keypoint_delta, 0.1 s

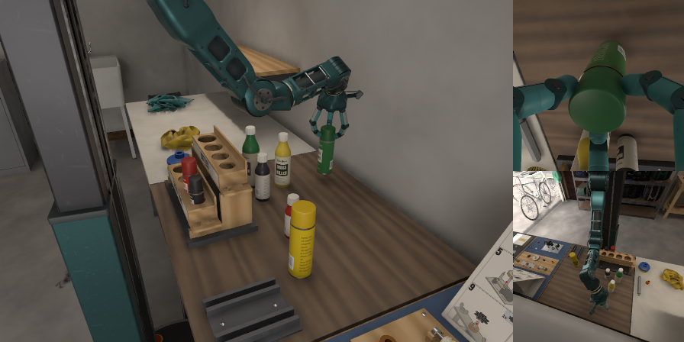R 231 430 1069, -1 99 16, -25 16 -95, 43, tips 0 -29 152, 27 15 151, -26 15 151. Base. Camera 619, -1 47 88, 100 1 0

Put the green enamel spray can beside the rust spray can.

R475452488492501491504498518t500521491i473485486m526485487 B500500500
